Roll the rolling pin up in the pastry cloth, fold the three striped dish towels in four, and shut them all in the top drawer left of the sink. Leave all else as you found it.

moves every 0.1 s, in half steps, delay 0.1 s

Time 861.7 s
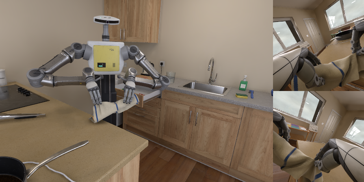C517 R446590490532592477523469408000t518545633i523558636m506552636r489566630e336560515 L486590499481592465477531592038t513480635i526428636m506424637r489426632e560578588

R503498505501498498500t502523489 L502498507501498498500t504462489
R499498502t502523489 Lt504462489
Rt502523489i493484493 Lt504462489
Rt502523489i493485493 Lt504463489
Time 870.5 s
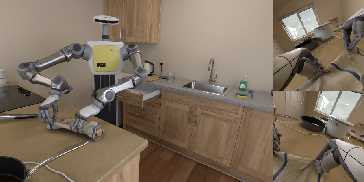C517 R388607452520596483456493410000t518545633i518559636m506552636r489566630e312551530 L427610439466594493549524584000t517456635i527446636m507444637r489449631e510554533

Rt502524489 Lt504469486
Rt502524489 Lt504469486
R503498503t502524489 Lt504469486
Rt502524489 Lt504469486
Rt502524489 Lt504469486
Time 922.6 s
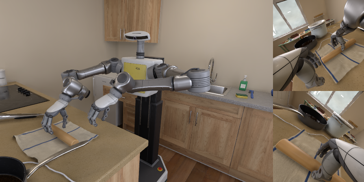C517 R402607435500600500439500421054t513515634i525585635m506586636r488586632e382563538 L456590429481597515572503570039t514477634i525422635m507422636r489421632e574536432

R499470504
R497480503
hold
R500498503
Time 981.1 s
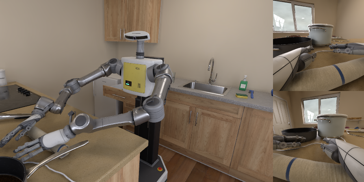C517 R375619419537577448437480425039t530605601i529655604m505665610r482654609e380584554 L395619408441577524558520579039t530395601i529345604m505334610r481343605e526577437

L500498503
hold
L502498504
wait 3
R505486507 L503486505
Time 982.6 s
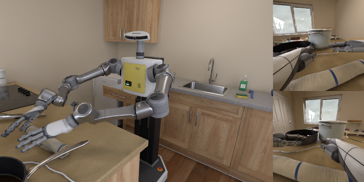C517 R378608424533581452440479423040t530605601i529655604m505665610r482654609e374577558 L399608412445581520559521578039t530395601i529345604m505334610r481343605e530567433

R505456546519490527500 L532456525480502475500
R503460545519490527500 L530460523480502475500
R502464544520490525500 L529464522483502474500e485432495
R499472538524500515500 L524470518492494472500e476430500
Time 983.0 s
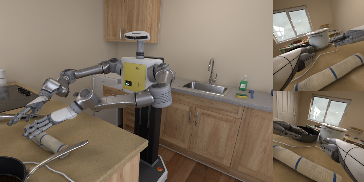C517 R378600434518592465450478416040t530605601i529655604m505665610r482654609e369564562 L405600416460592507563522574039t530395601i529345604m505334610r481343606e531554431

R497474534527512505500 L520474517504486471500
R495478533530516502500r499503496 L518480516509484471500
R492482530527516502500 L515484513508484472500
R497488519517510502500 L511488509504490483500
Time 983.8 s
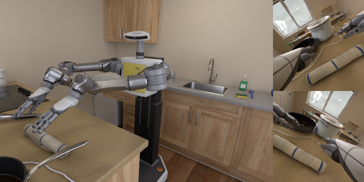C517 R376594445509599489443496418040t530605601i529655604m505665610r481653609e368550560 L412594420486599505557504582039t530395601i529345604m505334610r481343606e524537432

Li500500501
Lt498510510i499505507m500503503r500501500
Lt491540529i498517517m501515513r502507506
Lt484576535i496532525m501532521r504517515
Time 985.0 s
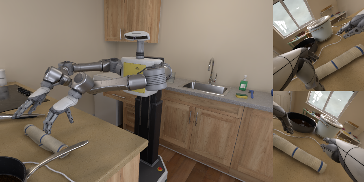C517 R376594445509599489443496418040t530605601i529655604m505665610r481653610e368550560 L412594420486599505557503582104t509510633i525387635m506387635r489387631e524537432

Rt484423535i497471524m501472520r504483512
Rt482403521i497464523m502459519r506473518
Rm501463511r505470515
Rt494460496i499486506r503481508
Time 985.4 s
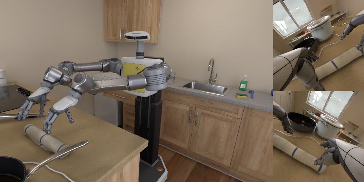C517 R376594445509599489443496418083t515532638i526626629m506635631r485636623e368550560 L412594420486599505557503582104t509510633i525387635m506387635r489387631e524537432

Rt498484496r501487504
hold
R503498503t500500499i500495501m500497501r501495501 L503500503t501496501i500504501m500502500r500502500
R508500507t501506501i500492501m500494501r500494500 L506502508t501493501i500508501m500505500r500505500
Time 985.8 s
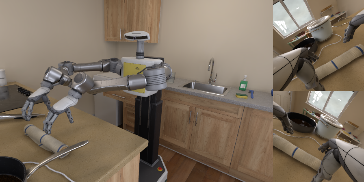C517 R376594445509599489443496418104t509491633i525612635m506613635r488614631e368550560 L412594420486599505557503582104t509510633i525387635m506387635r489387631e524537432

R512504513502500501500t501509500i500490500m500491500r500492500 L511506515t501491501i500510501m500508500r500508500
R513508516t502510501i500491500m500490500r500490500 L513506516t502490500i500510500m500510500r500510500
R513508516t502510500i500491500m500490500r500490500 L511508515501500498500t502491500i500510500m500510500r500510500
R512508513501500498500t501505500i500496500m500495500r500491500 L511508512t501497500i500503500m500505500r500505500
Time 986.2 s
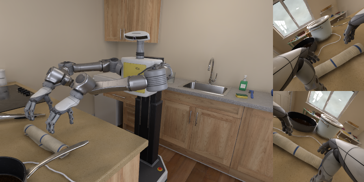C517 R378595447509599489443496418086t510500634i525601635m506604635r489605632e367551561 L413595423486599505557504582086t510499634i525399636m506396635r489396631e525537432

R509508511t501503500i500497500m500495500r500496500 L508508512500500497500t500498500i500503500m500505500r500505500
R508510509t500503500i500498500m500499500r500497500 L508508509t500498500i500501500m500501500
R508510509502498501500t501514500i500492500m500496500 L506510511t500486500i500507500m500504500
R508510509t500501500i500499500m500498500e500498500 L508510509t500500499i500501500m500502500
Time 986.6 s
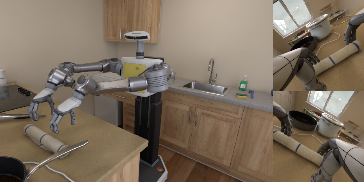C517 R380597449509599490443497418073t511507634i525595636m506597636r489596632e367552563 L415597425488599505557503582074t511495634i525405636m506403635r489403631e525538432

R506510508503500500500i500502500e501496496 L506510508t500498500i500501500m500502500
R505508507t499493500e501504498 L506510505501500498500t499505500i500497500
R505508504 L503512505
R505510504 L503510505e493502502
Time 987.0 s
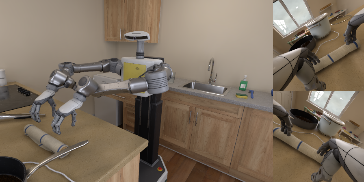C517 R381600451509599491443498418070t512508634i525594636m506595636r489595632e367552563 L416600426488599506557502582069t512491634i525407636m506405635r489404631e526540431

R503512503502500501500 L503510503498498499500
R502512501 L503510500
R502512501 L502512501500500500500
R500514500 L500514500
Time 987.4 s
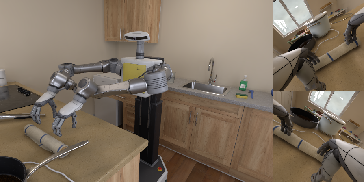C517 R381602451509599492443498418071t511507634i525594636m506595636r489595632e367554563 L416603426489599505557502582071t511493634i525405636m506405635r489404631e525540432

R500512497 L498514499
R500510497 L500512497
R501508498 L500508497
R501506498 L500506497
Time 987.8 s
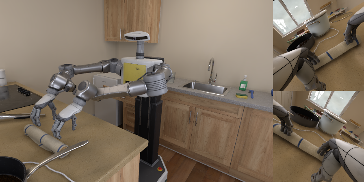C517 R380606450509599492443499418071t511507634i525594636m506595636r489595632e367556563 L416606426489599506557502582071t511493634i525405636m506405635r489404631e525543432

R500504497 L498504499
hold
hold
hold
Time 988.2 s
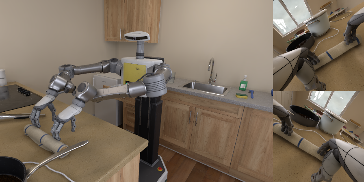C517 R380607449509599492443499418071t511507634i525594636m506595636r489595632e368556562 L415607425489599506557502582071t511493634i525405636m506405635r489404631e524543432

hold
hold
L503498500
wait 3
R497496495 L498494496
R492494488 L495492488
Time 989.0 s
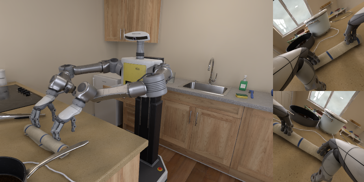C517 R380607449509599492443498418071t511507634i525594636m506595636r489595632e368556562 L415607425489599505557502582071t511493634i525405636m506405635r489404631e524543432

R490492484 L490492484
R490494484 L489494482
R490494484 L490494484
R490496484 L489496485
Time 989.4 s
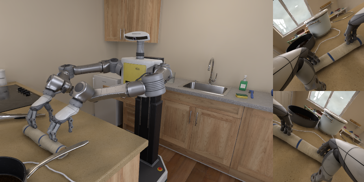C517 R377606446509599492443499418071t511507634i525594636m506595636r489595632e368556560 L413606421489599506557502582071t511493634i525405636m506406635r489404631e523543432

R490498484 L490498484
R490498484 L490500484m500499500
R490500484 L490500484e483502504
R490502484 L490502484e483498504
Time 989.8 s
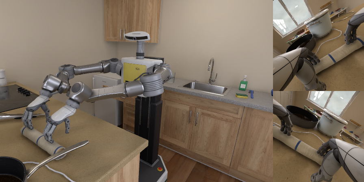C517 R375605442509599492443499418071t511507634i525594636m506594635r489595632e370556557 L410606418489599505557502582071t511493634i525405636m506406635r489404631e520543433

R490504484 L490504484
R491504487 L491504487
R492506488 L491506487
R492506488 L492506488
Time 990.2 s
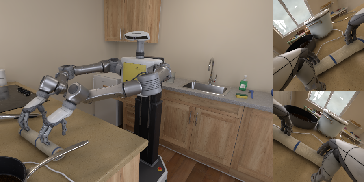C517 R372606438508599492443498418072t511507634i525594636m506595635r489595632e371556554 L407606414489599505557502582071t511493634i525405636m506405635r489404631e518543434

L497506492m500500501
hold
R503502503m500499500 Lm500501501
Lm500502501
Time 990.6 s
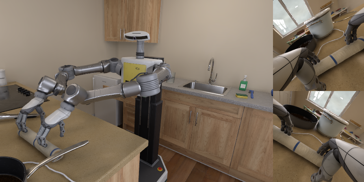C517 R371607437508599492443498418072t511507634i525595636m507596635r489595632e372556552 L406607412489599505557502582072t511493634i525405636m507403635r489404631e516544434

hold
R502500501m500498500 Lm500503500
R497500495501500498500 L498500496
R494498489 L492498491504500498500m500503500
R491498487501500498500 L489498488
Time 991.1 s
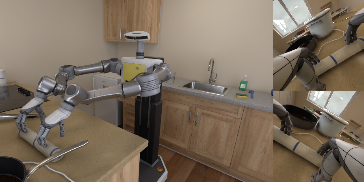C517 R371607436509599492443498418072t511507634i525595636m507595635r489595632e372556551 L406607412489599505557502582072t511493634i525405636m507405636r489404631e516544434

R491498487501500498500e512492474 L491500487501500498500
R492502488 L492502488
R492504488 L494506489500500500500m500499500
R494510492500500500500m500501500 L495512490
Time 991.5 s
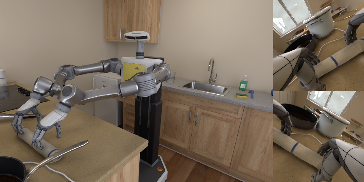C517 R368607433510599493443500418071t511507634i525595636m507594635r489595632e374555548 L403607409490599507557500582071t511493634i525405636m507407636r489404631e513544436

R495514493 L495514493
R497518497 L498518496
R500518500 L500520500
R502518501 L502518501
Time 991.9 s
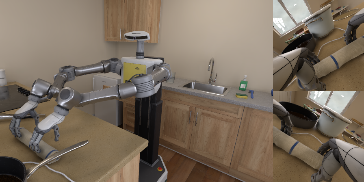C517 R367610431510599493443500418072t511507634i525595636m507595635r489595632e375557546 L402610407490599507557500582072t511493634i525405636m507405636r489404631e511546437

R502518501 L502516501
R502514501 L502514501
R502512501 L503512503
R503508503 L503510503
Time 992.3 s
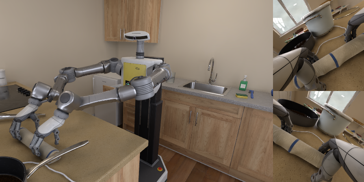C517 R367614431510599493443500418072t511507634i525595636m507595635r489595632e376559546 L402614407490599507557500582071t511493634i525405636m507405636r489404631e510549437

R503506503 L503508503
hold
Lm500500499
R503500503
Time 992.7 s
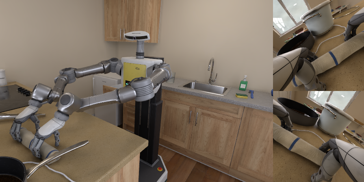C517 R367616431510599493443500418072t511507634i525595636m507595635r489595632e376560546 L402616407490599507557500582072t511493634i525405636m507405636r489404631e510550437

hold
L502498501m500501500
Rm500499501
hold
R502494501 L503494503
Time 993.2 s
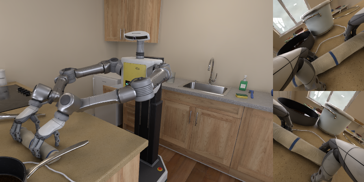C517 R367616431510599493443500418072t511507634i525595636m507595635r489595632e376560546 L402616407490599507557500582071t511493634i525405636m507405635r489404631e510551437

R502488501 L502488501
R502482501 L502484501
R503480503 L503480503
R503482503 L503480503e493486502
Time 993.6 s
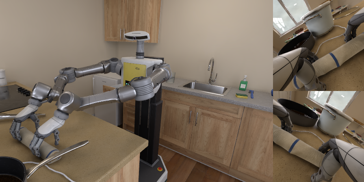C517 R367614431510599493443500418072t511507634i525595636m507594636r489595632e376559546 L402614407490599507557500582071t511493634i525405636m507406635r489404631e510550437

R502482501 L502482501
R502482501 L502484501
R502482501 L502482501
R502482501 L502480501
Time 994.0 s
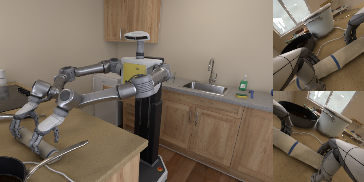C517 R367611431510599493443500418072t511507634i525595636m507594636r489595632e376558546 L402611407490599507557500582071t511493634i525405636m507406635r489404631e510547437

R502482501 L502482501
R500482500e505486488 L501482498
R500482500 L501482498
R500484500 L500486500
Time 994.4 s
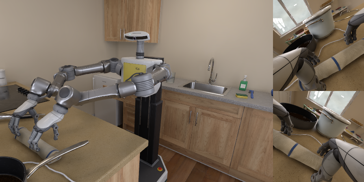C517 R366607431510599493443500418072t511507634i525595636m507594636r489595632e375555546 L402607406490599507557500582071t511493634i525405636m507406635r489404631e510545437

hold
hold
hold
R492494493r500499500 L491494495t500499500i500501500r499502500
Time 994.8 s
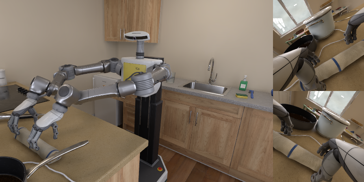C517 R366606430510599493443500418072t511507634i525595636m507594636r489595632e375554545 L401606406490599507557500582071t511493634i525405636m507406635r489404631e510544437

R483492486t500506500i500497500m500498499 L479490487502500501500t500494500i500503500m500502500
R480492483498500499500t500500499i500499500m500499500 L476492485t500501500i500499500m500501501r500501500
R482494487t500504500i500498500m500498500 L479494487500500503500t500498500i500501500
R485494490498500499500t500498500i500501500m500501500 L484494491t500502499
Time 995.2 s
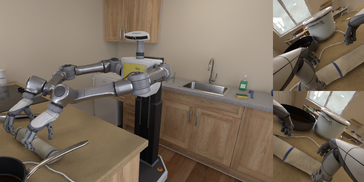C517 R362605427511599493443500418068t512509634i525593636m507593636r489594632e377554543 L397605403490599508557499582068t512491634i525406636m507407635r489406631e506544439

R491496492498500499500 L490496494500500503500i500501500
R495498496 L495498496
L500500497t500501500
R502502501 L500502500
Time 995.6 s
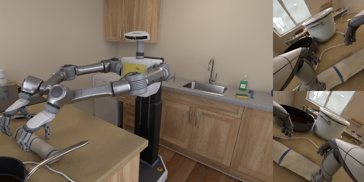C517 R360605425512599492443500418070t512508634i525594636m507594635r489594632e379553540 L394605402488599509557500582069t512492633i525407636m507407636r489406631e503545441

R502506501 L502506501
R502508501 L503508503
R502508501 L503510503
R503506503
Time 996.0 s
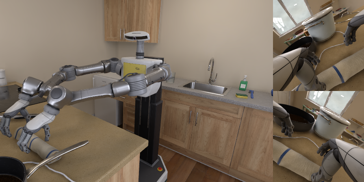C517 R360607425512599492443500418070t512508634i525594636m507594635r489594632e379554540 L394607401488599508557500582069t512492634i525407636m507407636r489406631e502546441

hold
hold
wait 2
R505500507 L506502505
R508504509 L508506509
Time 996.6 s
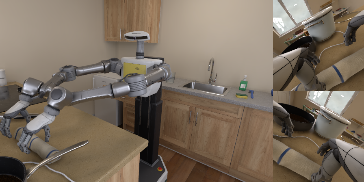C517 R360607425512599492443500418070t512508634i525594636m507594635r489594632e379555540 L394607401488599508557500582069t512492634i525407636m507407636r489406631e502547441

R509506511 L509508511
R508508509 L508508509
R505510510 L508508509
R506510508 L506510508
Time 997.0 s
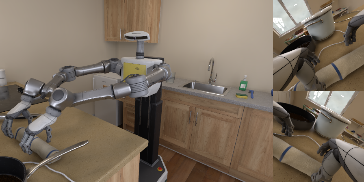C517 R361609427512599492443500418070t512508634i525594636m507594635r489594632e378556542 L395609403488599508557500582069t512492634i525407636m507407636r489406631e504548440

R505510507 L506510505
R505510507 L506510505
R505510507 L506510505e492504503
R505510504 L505510504
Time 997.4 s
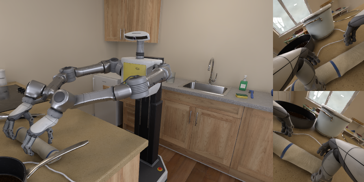C517 R362612428512599492443500418070t512508634i525594636m507594635r489594632e377558543 L396612404488599508557500582069t512492634i525407636m507407636r489406631e505549440

R505510504 L503510505
R505512504 L505512504
R503512503 L505512504
R503512503 L503510503
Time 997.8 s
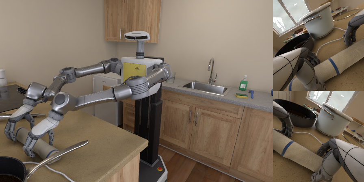C517 R362614428512599492443500418070t512508634i525594636m507594635r489594632e377559544 L396614405488599508557500582069t512492634i525407636m507407636r489406631e505550440

L503506503
hold
R503498503
Lm500500499
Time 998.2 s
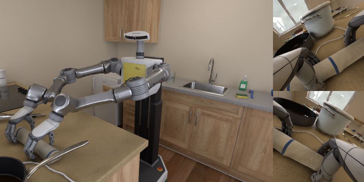C517 R362616429512599492443500418070t512508634i525594636m507594635r489594632e378560544 L396616405488599508557500582069t512492634i525407636m507406636r489406631e505551440

R503496503t500498500i500502500m500502500r500502500 Lt500501500i500498499m500498499r500498500
R503486503t499496500i500504500m500504500r500504500 L503486503t499504500i500496499m500495499r500496500
R503474503 L503474503i500496500m500496500
R503468503e502482491 L503468503
R505470504e502484491 L505470504
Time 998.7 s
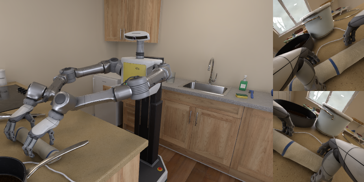C517 R362613429512599492443500418077t511505634i525598636m507598635r489598632e377559544 L396613405488599508557500582077t511496634i525402635m507402635r489402631e505550440

R505472504e502488494 L505472504
R505472504e501486496 L505474504
R509472502499500502500 L510472504
R515474505 L519472503497500500500
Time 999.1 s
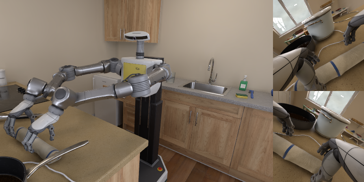C517 R363607429511599492443500418077t511505634i525598636m507598635r489598632e376555544 L397608405488599508557500582078t511496634i525402636m507402635r489402631e506546439

R518478507500500503500 L524476502
R519484509500500503500 L522484508497500500500
R516492512 L519494511
R514500517 L514502517
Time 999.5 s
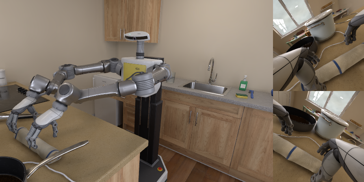C517 R366604430510599491443498418077t511505634i525598636m507598635r489598632e375553546 L401604406488599506557502582078t511496634i525402636m507402635r489402631e511544437

R511506520 L513506519e504498495
R513506519 L511506518
R511506515 L511506515
R508506509 L509508511
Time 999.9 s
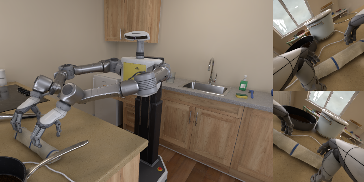C517 R368605434510599492443499418077t511505634i525598636m507598635r489598632e373554549 L403605409488599506557502582078t511496634i525402636m507402635r489402631e514543435

R506506505 L506506505
R505506504 L505506504
hold
hold
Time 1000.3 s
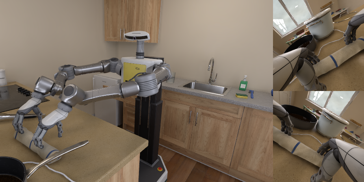C517 R369607435510599492443499418077t511505634i525598636m507598635r489598632e373555550 L404607410488599506557502582078t511496634i525402636m507402635r489402631e515544435

hold
R506496508 L506496508
R511494515 L511494515
R513494519 L514494517
R513494519 L514494517
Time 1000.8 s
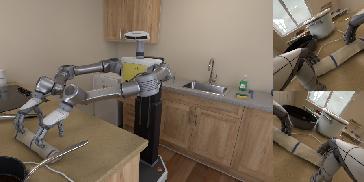C517 R370606436510599492443499418077t511505634i525598636m507598635r489598632e372555551 L405606411488599506557502582078t511496634i525402636m507402635r489402631e516544435

R513496519 L513496519
R513498519m500499500 L513496519
R516498519 L513498519
R514498520 L514498520
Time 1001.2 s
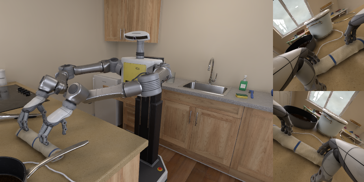C517 R372606440509599491443498418078t511504634i525598636m507598635r489598632e371555555 L408606415488599506557502582078t511496634i525402636m507402635r489402631e518543434

R514500520 L514500520m500500501
R513500519 L513502519
R514502517 L513502519
R513504519 L516504519501500498500
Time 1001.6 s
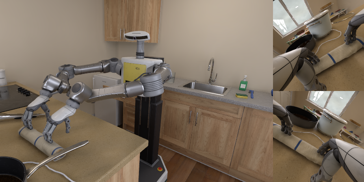C517 R375606444509599491443498418077t511504634i525598636m507597635r489598632e369556558 L410606419488599506557502582078t511496634i525402636m507403635r489402631e521544433

R513504519e496498507 L514506517e503498497
R513502516 L511506518
R509500511m500501500 L508502512
hold
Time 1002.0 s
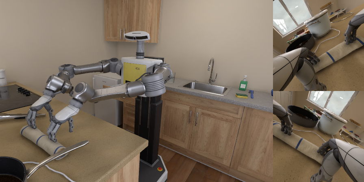C517 R378607447510599491443498418077t511504634i525598636m507597635r489598632e368556561 L413607423488599506557502582077t511496634i525402636m507403636r489402631e523543432

hold
Lm499500499
hold
Rt500497500i500503500m500502500r500503500 Lt500501500i500498500m499497499r500498500
R503490503t499496500i500504500m500504500r500504500 L502490501t499503500i500496500m500496500r500496500
